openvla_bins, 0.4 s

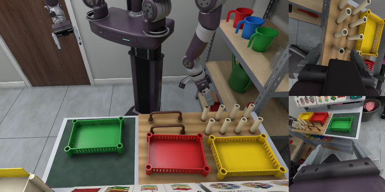R -391 -269 957, 40 91 -9, -90 37 -21, 94. L 315 10 913, 47 78 42, 0 47 -88, 94. Base. Camera 803, -3 -71 -71

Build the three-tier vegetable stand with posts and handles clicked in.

128 128 128 128 128 128 255 119 145 122 173 169 150 255 128 128 128
